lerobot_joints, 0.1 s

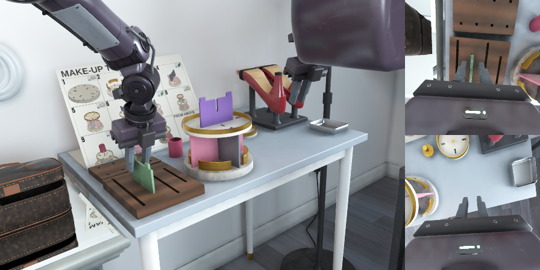R joints 105 43 -120 134 -69 -26 3, 387 -157 151, 35 -3 -94, -8 -100 0, 21. L joints 91 74 -122 119 -48 -27 -49, 422 315 68, 32 3 -95, 9 -100 0, 28. Torso joints 740. Base. Camera -330 567 389, 82 -47 -32, -51 -86 -6
{"right_j1.pos": 104.7, "right_j2.pos": 42.6, "right_j3.pos": -119.8, "right_j4.pos": 134.1, "right_j5.pos": -69.0, "right_j6.pos": -26.0, "right_j7.pos": 2.6, "right_grip.pos": 19, "left_j1.pos": 91.1, "left_j2.pos": 74.2, "left_j3.pos": -121.9, "left_j4.pos": 118.9, "left_j5.pos": -47.9, "left_j6.pos": -27.2, "left_j7.pos": -49.1, "left_grip.pos": 25, "t1.pos": 739.8, "forward.pos": 0.0, "left.pos": 0.0, "turn_left.pos": 0.0}

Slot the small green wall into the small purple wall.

{"right_j1.pos": 104.6, "right_j2.pos": 42.7, "right_j3.pos": -119.8, "right_j4.pos": 134.1, "right_j5.pos": -69.0, "right_j6.pos": -26.0, "right_j7.pos": 2.5, "right_grip.pos": 19, "left_j1.pos": 91.2, "left_j2.pos": 74.1, "left_j3.pos": -121.9, "left_j4.pos": 118.9, "left_j5.pos": -48.2, "left_j6.pos": -27.1, "left_j7.pos": -48.9, "left_grip.pos": 0, "t1.pos": 739.8, "forward.pos": 0.0, "left.pos": 0.0, "turn_left.pos": 0.0}
